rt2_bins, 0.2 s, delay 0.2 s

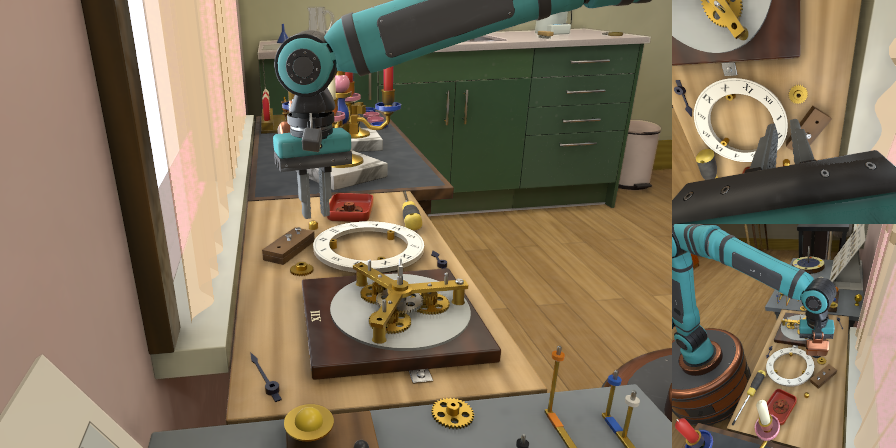R 795 114 95, -1 0 -100, 86 51 0, 19. Camera 548 897 417, 24 -89 -39, -97 -25 -3

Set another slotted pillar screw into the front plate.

0 139 122 117 127 129 151 211
